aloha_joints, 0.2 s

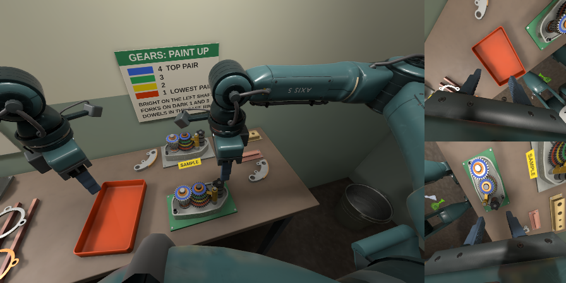R joints 93 41 -87 123 -86 92 1, 360 -120 159, 1 1 -100, 99 -15 1, 47. L joints 91 49 -85 116 -87 95 10, 404 183 165, 1 0 -100, -84 -54 -1, 60. Torso joints 352. Base. Camera 109 -22 496, 70 -20 -69, -27 -96 0
[1.586, 0.861, -1.475, 2.030, -1.527, 1.655, 0.166, 0.55, 1.621, 0.709, -1.527, 2.142, -1.504, 1.607, 0.012, 0.43, 0.352, 0.000, 0.000, 0.000]

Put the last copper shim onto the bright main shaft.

[1.586, 0.861, -1.476, 2.030, -1.527, 1.656, 0.166, 0.55, 1.644, 0.882, -1.491, 2.182, -1.458, 1.653, -0.115, 0.43, 0.352, 0.000, 0.000, 0.000]
